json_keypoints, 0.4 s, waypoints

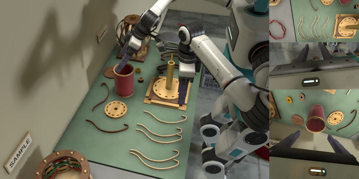R 615 14 198, 50 0 -87, 0 100 0, 128. L 338 300 278, 0 0 -100, 0 -100 0, 50. Base. Camera 412 1019 958, 10 -73 -68, -99 -13 -1
{"right": {"points": [554.7, 14.1, 301.5, 614.6, -59.9, 197.5, 614.9, 88.1, 197.7]}, "left": {"points": [337.6, 300.2, 397.9, 338.0, 265.3, 277.9, 337.9, 334.9, 277.8]}, "base": [0.0, 0.0, 0.000]}

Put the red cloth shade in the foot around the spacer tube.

{"right": {"points": [555.3, 13.8, 291.4, 615.0, -60.3, 187.5, 615.4, 87.7, 187.5]}, "left": {"points": [337.7, 300.3, 397.8, 338.2, 265.3, 277.8, 338.0, 334.9, 277.7]}, "base": [-0.1, 0.0, 0.000]}
